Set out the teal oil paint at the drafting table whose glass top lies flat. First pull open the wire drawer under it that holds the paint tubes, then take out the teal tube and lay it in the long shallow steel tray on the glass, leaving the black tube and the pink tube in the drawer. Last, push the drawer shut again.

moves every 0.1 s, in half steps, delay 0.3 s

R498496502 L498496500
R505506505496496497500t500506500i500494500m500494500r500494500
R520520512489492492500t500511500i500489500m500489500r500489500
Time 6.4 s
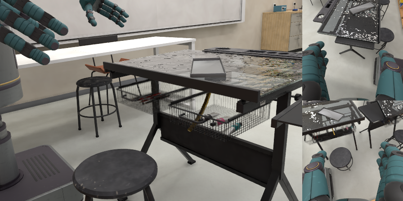C518 R434512425573563528534502406202t500381732i537616735m500616735r463616735e386354441 L439509678561564453438502422202t500620732i537383734m500383734r463383734e322370681

R538538522483484484500t500511500i500489500m500489500r500489500 L496498501
R555554531476478479500t500509499i500489499m500489499r500489499
R564564535472476476500t500507500i500489500m500489500r500489500
R566566536471476474500t500506500i500489500m500489500r500489500
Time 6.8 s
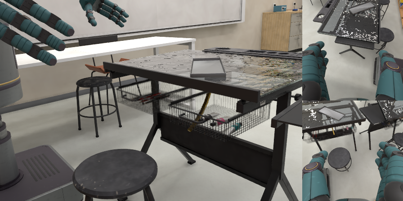C518 R437515427574561528538496408191t500389733i537608735m500608735r463608735e387356440 L439509677561564453438502422202t500620732i537383734m500383734r463383734e322370680

R564566535471476474500t500506500i500488500m500488500r500488500
R566564538471476474500t500507500i500489500m500489500r500489500
R566564538470476476500t500508500i500489500m500489500r500489500
R566566536470478476500t500509499i500488500m500488500r500488500
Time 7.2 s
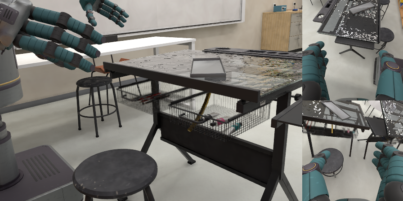C518 R451529434579553532552470420169t500397733i537594735m500594735r463594735e396371431 L439509677561564453438502422202t500620732i537383734m500383734r463383734e322370680

R567566534470478476500t500509499i500488500m500488500r500488500
R567566534470478476500t500509499i500488500m500488500r500488500
R568564536470478476500t500510500i500488500m500488500r500488500
R568564536470478476500t500511500i500488500m500488500r500488500
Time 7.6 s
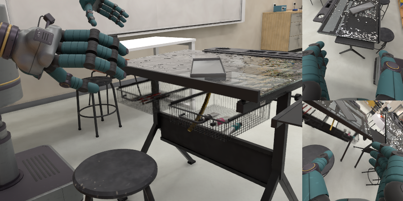C518 R466543442581545537558445440145t500407732i537580735m500580735r463580735e406391424 L439509678561564453438502422202t500620732i537383734m500383734r463383734e321370680

R568564536470476476500t500512500i500488500m500488500r500488500
R569564534470476476500t500512500i500488500m500488500r500488500
R569564534468478477500t500512500i500488500m500488500r500488500
R569564534468478477500t500511500i500488500m500488500r500488500
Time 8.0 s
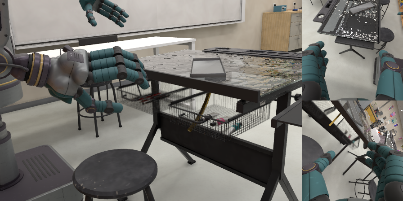C518 R480557450581537545554424465120t500418732i537566735m500566735r463566735e414411423 L439509677561564453438502422202t500620732i537383734m500383734r463383734e321370680

R568562536468478475500t500512500i500488500m500488500r500488500
R569564534470478476500t500512500i500488500m500488500r500488500
R563558531472482478500t500512500i500488500m500488500r500488500
R552546525477486483500t500512500i500489500m500489500r500489500
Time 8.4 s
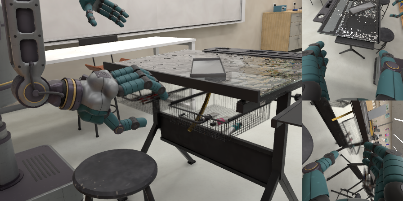C518 R495572458578533553543410492093t500431732i537552735m500552735r463552735e422430426 L439509677561564453438502422202t500620732i537383734m500383734r463383734e321370680

R537532518480492488500t500512500i500495500m500495500r500495500
R526520513486494491500t500512500i500496500m500496500r500496500
R514510509491498496500t500512500
R506502501t500512500
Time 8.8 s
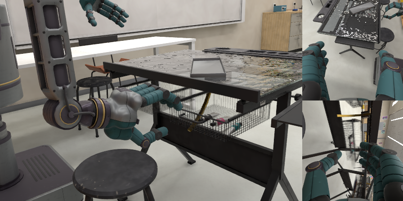C518 R507584464574530560527405513065t500444732i537538735m500538735r463538735e428447431 L439509677561564453438502422202t500620732i537383734m500383734r463383734e321370680

Rt500502499i500498499m500498499r500498499
Rt500507498i500495499m500495499r500495499
Rt500504500i500499500m500499500r500499500
Rt500506499i500499500m500499500r500499500
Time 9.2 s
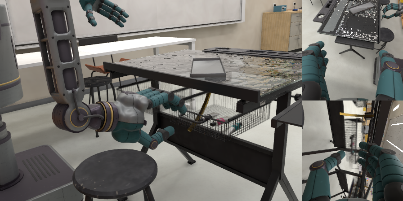C518 R510586466574530560524405519049t500458732i537535735m500535735r463535735e430451434 L439509678561564453438502422202t500620732i537383734m500383734r463383734e321370681

R498494500t500510498i500497499m500497499r500497499
R498492500t500499500i500501500m500501500r500501500
R498490500t500499502i500502501m500502501r500502501
R498492500t500496502
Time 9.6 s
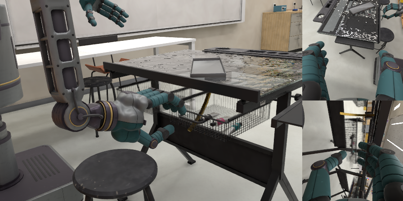C518 R510587466574531560524405519042t500462731i537533734m500533734r463533734e430450434 L439509678561564453438502422202t500620732i537383734m500383734r463383734e321370681

hold
Ri500501500m500501500r500501500
R500498502t500502500i500497500m500497500r500497500
R510504510t500505500i500494500m500494500r500494500e498514500
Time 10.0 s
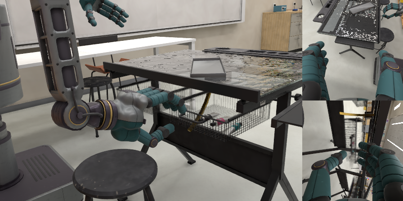C518 R510586466574531560524405519044t500462732i537534735m500534735r463534735e430449434 L439509677561564453438502422202t500620732i537383734m500383734r463383734e321370681

R526514524e508524512
R544524535t500505500i500494500m500494500r500494500e516534524
R552530545t500505500i500494500m500494500r500494500
R549522540t500505500i500494500m500494500r500494500
R534516531498502500500t500505500i500494500m500494500r500494500
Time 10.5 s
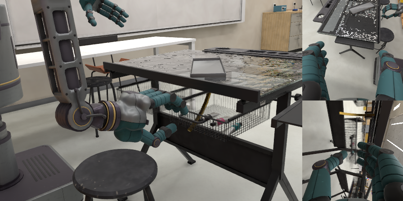C518 R513587468574531560524405519036t500466732i537530735m500530735r463530735e430452434 L438509678561564453438502422202t500620732i537383734m500383734r463383734e321370681

R521506518t500505500i500494500m500494500r500494500
R514502513t500505500i500494500m500494500r500494500
R507498506t500505500i500494500m500494500r500494500
Rt500505500i500499499m500494499r500494499 L498498500
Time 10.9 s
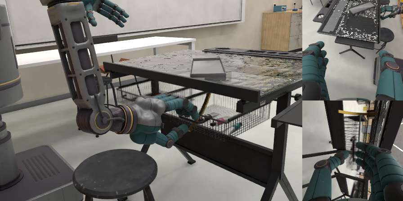C518 R523593476574530561523405519024t500471732i537523735m500523735r463523735e434459440 L439510677561564453438502422202t500620732i537383734m500383734r463383734e321370681

Rt500505500m500499499r500499499
Rt500505500i500501499
Rt500505500
R496496499t500505500
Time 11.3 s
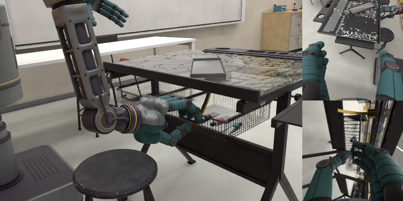C518 R525594478574530560524405519012t500477732i537518735m500517735r463517735e434459441 L438509678561564453438502422202t500620732i537383734m500383734r463383734e321370681

Rt500505500 L498496502
Rt500505500r500499500
Rt500505500
Rt500504498i500497499m500497499r500497499
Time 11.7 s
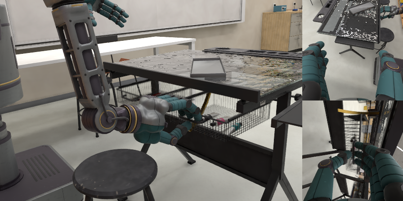C518 R525594478574531560524405519008t500482732i537519734m500518735r463519735e435459441 L439510677561564453438502422202t500620732i537383734m500383734r463383734e321370681

Rt500509495i500494498m500493498r500493497
Rt500515492i500491497m500490496r500489496
Rr500490496 L496496499
Ri500492497m500490496
R494496499m500491497
R487496493
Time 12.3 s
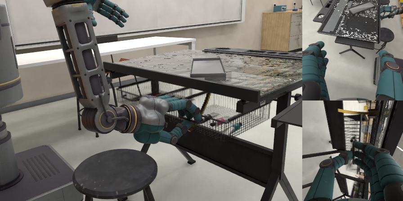C518 R525594478574531560524405519002t500487731i537518734m500517734r463517734e434459441 L439510678561564453438502422202t500620732i537383734m500383734r463383734e321370681

R477496483
R462496474
R450496463
R438496455
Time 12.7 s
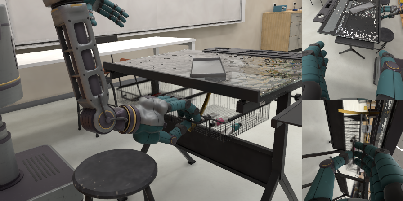C518 R524594477574531560524405519002t500487731i537518734m500517734r463517734e434459441 L439509677561564453438502422202t500620732i537383734m500383734r463383734e321370681

R433498450
R429498449
R429498449
R427498448
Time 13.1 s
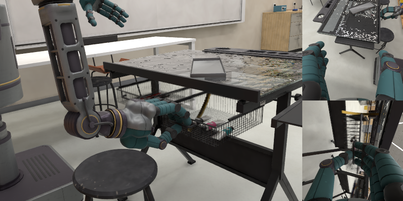C518 R513594468574531559524405520002t500487731i537518734m500517734r463517734e431458436 L439509677561564453438502422202t500620732i537383734m500383734r463383734e321370681

R428498451
R428498451
R432498454
R438498461
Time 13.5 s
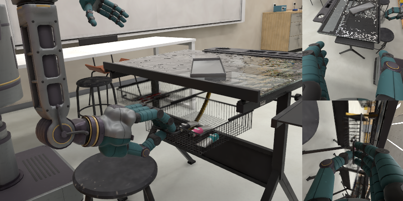C518 R499594457574531559524405520002t500487731i537518734m500517734r463517734e425458430 L439509677561564453438502422202t500620732i537383734m500383734r463383734e321370681

R451498470
R463498480
R475498491
R486498499
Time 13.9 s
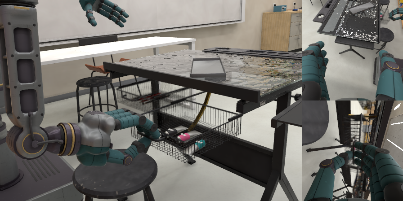C518 R487594447574531559524405520002t500487731i537518734m500517734r463517734e419459424 L439509677561564453438502422202t500620732i537383734m500383734r463383734e321370681

hold
hold
R493498505t500508496i500495498m500494498r500494498
Rt500501500i500499500m500499500r500499500
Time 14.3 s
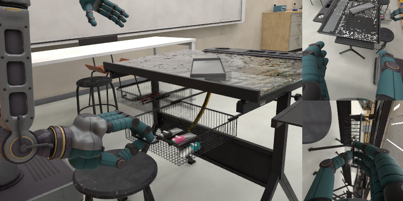C518 R484594444574531560524405519002t500487731i537518734m500517734r463517734e417459422 L439509677561564453438502422202t500620732i537383734m500383734r463383734e321370681

R491496502t500499500i500501500m500501500r500501500
R488496500t500499500i500502500m500502500r500502500
R481492492t500498499i500502499m500502499r500502499e488500489
R476486485498500500500t500498499i500502499m500502499r500502499
R475464481487492502500t500489500i500507500m500507500r500507500
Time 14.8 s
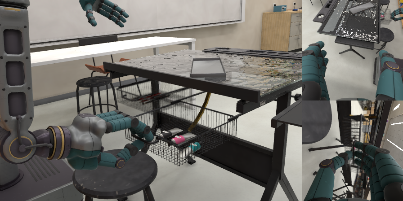C518 R483594444574531560524405519005t500485731i537519734m500519735r463519735e416459422 L439509677561564453438502422202t500620732i537383734m500383734r463383734e321370681

R483442484475482503500t500484501i500513501m500512501r500513501
R498432489464474505500t500480501i500517501m500516501r500517501
R511434498460468508500t500479501i500518501m500518500r500518500
R531442500457468510500t500479500i500519500m500518500r500518500 L498498502
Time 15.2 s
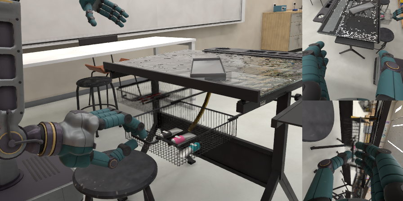C518 R478590441572534560523406526015t500480731i537524734m500523734r463523734e415455420 L438509677561564453438502422202t500620732i537383734m500383734r463383734e321370681

R543452499455468509500t500480500i500519500m500519500r500518500
R553464499456466507500t500480500i500519500m500519500r500518500
R558472495456466507500t500480500i500518500m500519500r500519500
R562478496457468510500t500480500i500518500m500519500r500519500
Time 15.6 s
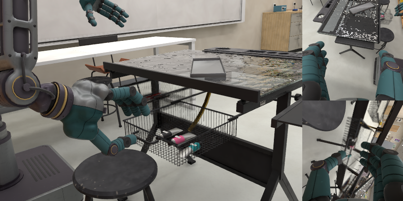C518 R481579440558555559520419556060t500456732i537546735m500544735r463545735e425429428 L439510678561564453438502422202t500620732i537383734m500383734r463383734e321370681

R564480497456470507500t500480500i500518500m500518500r500519500 L498496500
R564482499454472507500t500481500i500519500m500518500r500518500
R559484500454472507500t500481500i500519500m500518500r500518500
R561484500454472507500t500482499i500519499m500518499r500518499
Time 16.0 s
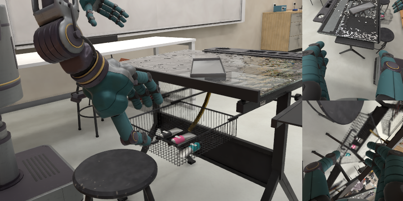C518 R492575438542575551506441581106t500433732i537568735m500567735r463567735e435413443 L439509678561564453438502422202t500620732i537383734m500383734r463383734e321370681

R561486500454470507500t500485499i500512499
R563486501454470507500t500490500i500505500r500506500
R561486500452472507500i500499500m500502500
R561488502452472507500i500499500
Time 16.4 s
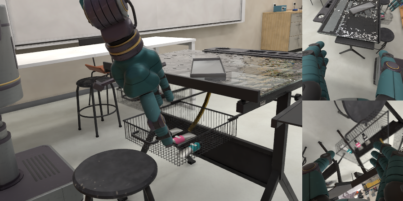C518 R504574437529590533489469594149t500412732i537591735m500589735r463590735e442404460 L439509677561564453438502422202t500620732i537383734m500383734r463383734e321370680

R561488502452472507500t500499500i500499500
R561488502454472507500
R559488502454472505500
R551490502458476504500
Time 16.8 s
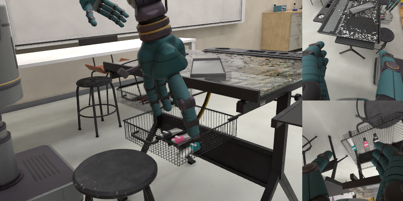C518 R516573436520598508468498595160t500405732i537593735m500593735r463593735e450401480 L439509677561564453438502422202t500620732i537383734m500383734r463383734e321370680

R540492504465482503500
R530494504475486501500
R520494504482490500500
R510494500
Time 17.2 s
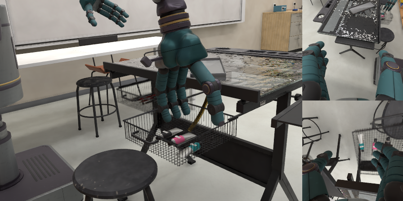C518 R527571434517597484451522584160t500405732i537593735m500593735r463593735e455406502 L439509677561564453438502422202t500620732i537383734m500383734r463383734e321370680

hold
hold
R500496502
hold
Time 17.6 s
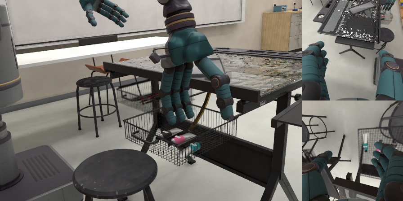C518 R530571434517595475445530578160t500405732i537593735m500593735r463593735e457410513 L439509678561564453438502422202t500620732i537383734m500383734r463383734e321370680

hold
R497510495498498500500
R498526489 L496496501
R496544487
R498550487
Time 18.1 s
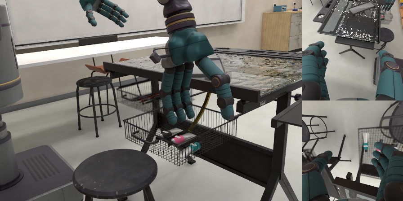C518 R531571435517595475446530578160t500405732i537593735m500593735r463593735e457410513 L439509677561564453438502422202t500620732i537383734m500383734r463383734e321370680

R496556491e508550479 L498498500
R496554497e506546479
R498544500e504540489
R498532502
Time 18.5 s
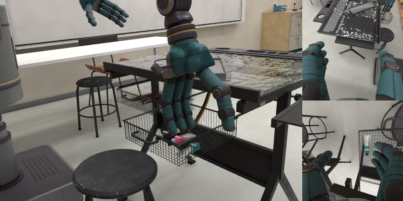C518 R531580432517595474445531578160t500405732i537593735m500593735r463593735e459418511 L439509678561564453438502422202t500620732i537383734m500383734r463383734e321370680

R498518502
R496512501
R493504503500502498500
R488498508500504498500
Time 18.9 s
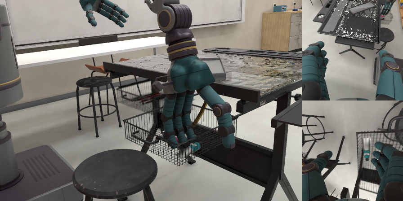C518 R531590432517595474445531578160t500405732i537593735m500593735r463593735e460426508 L439509677561564453438502422202t500620732i537383734m500383734r463383734e321370681

R483496513500506500500
R480496518500508500500r500500499
R478496518500508500500
R474496517498508500500
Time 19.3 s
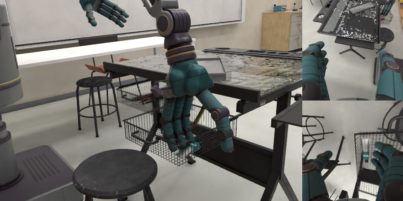C518 R530592432517595474446531578160t500405732i537593735m500593735r463592735e460427508 L439510677561564453438502422202t500620732i537383734m500383734r463383734e321370681

R476496518500508500500r500501500
R478496518500510500500
R481498513500508502500
R485498513500506502500
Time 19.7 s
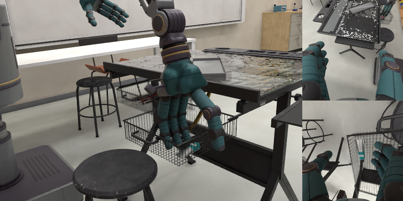C518 R525592436516595473451531581160t500405732i537592735m500593735r463592734e460425512 L439510677561564453438502422202t500620732i537383734m500383734r463383734e321370681

R488498508
R491496504
R500494498
R511488494
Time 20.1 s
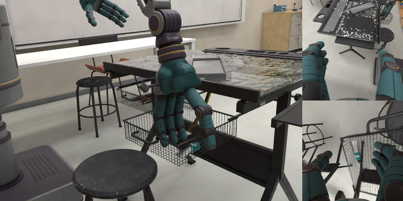C518 R522592439514595473456531584160t500405732i537592735m500593735r463593734e460424516 L439510678561564453438502422202t500620732i537383734m500383734r463383734e321370681

R528474483500494500500
R541464478500486500500
R550460473500482500500
R552464474500482498500
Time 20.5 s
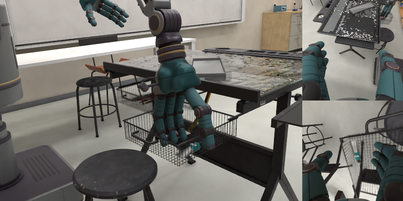C518 R522592439514595472456531584160t500405732i537592735m500593735r463593734e460425517 L439510677561564453438502422202t500620732i537383734m500383734r463383734e321370681

R555472470498484498500e501514464
R555482468498484498500e502526460
R547494471500488498500
R533500476501492496500
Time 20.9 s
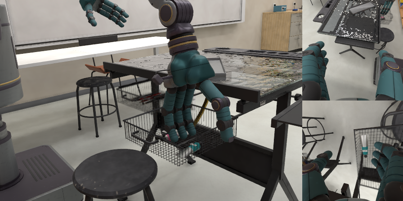C518 R532585434516595474446530579160t500405732i537593735m500593735r463593734e460425513 L439510678561564453438502422202t500620732i537383734m500383734r463383734e321370681

R521504486499494494500
R512502490499496494500 L496496501
R505500497
hold
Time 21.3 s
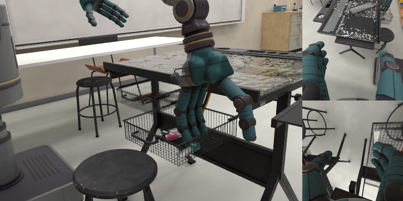C518 R543584428517596476439530574160t500405732i537593735m500593735r463593734e460431505 L439510677561564453438502422202t500620732i537383734m500383734r463383734e321370681

hold
hold
R498498500
R496502501
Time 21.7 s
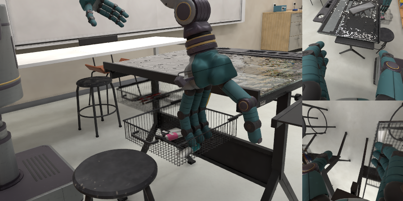C518 R545585427520595476438531573160t500405732i537593735m500593735r463593734e460432503 L439509678561564453438502422202t500620732i537383734m500383734r463383734e321369681

R496506501
R496508501
R498508502
R498506502
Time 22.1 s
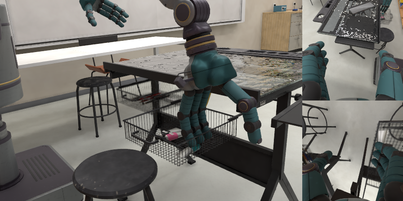C518 R545586427520595476439531573160t500405732i537593735m500593735r463593734e460432503 L439509678561564453438502422202t500620732i537383734m500383734r463383734e321369681

R496508501
R498494500
hold
hold
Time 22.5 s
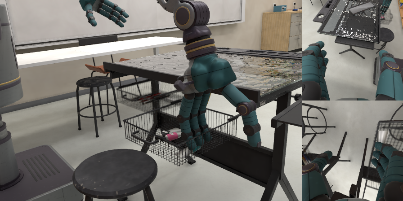C518 R544588427520595476439531573160t500405732i537592735m500593735r463593734e460434503 L439509678561564453438502422202t500620732i537383734m500383734r463383734e321369681

hold
hold
hold
R494500501
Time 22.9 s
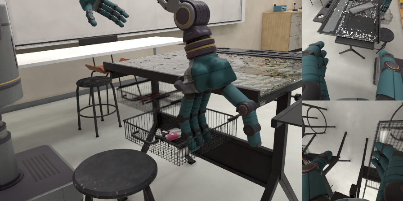C518 R545588427520595476439531573160t500405732i537593735m500592735r463593734e460434503 L439509677561564453438502422202t500620732i537383734m500383734r463383734e321369681

R492506500500502500500
R489512504500506500500
R486514507500510500500
R482508511500510500500
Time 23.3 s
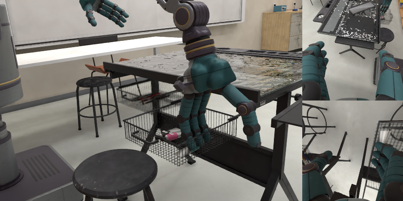C518 R544589427520595476439531573160t500405732i537593735m500592735r463593734e460434503 L439509678561564453438502422202t500620732i537383734m500383734r463383734e321369681

R477502512500512500500
R475498513500512500500
R477496514500512500500
R478496510500510502500
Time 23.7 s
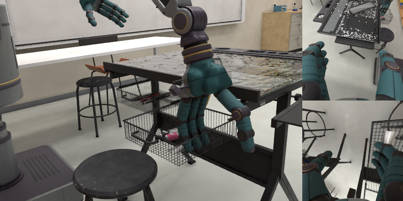C518 R541592429518595475444531577160t500405732i537593735m500592735r463593734e460436505 L439510677561564453438502422202t500620732i537383734m500383734r463383734e321369681

R484496507500508502500
R488496508500506502500
R491496506500504500500
hold
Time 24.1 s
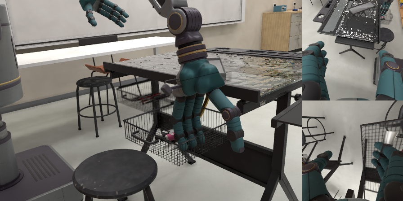C518 R537592431516595474450531581160t500405732i537593735m500592735r463593734e460434510 L439509678561564453438502422202t500620732i537383734m500383734r463383734e321369681

R496496499
hold
hold
R498484500t500506500i500495500m500495500r500494500
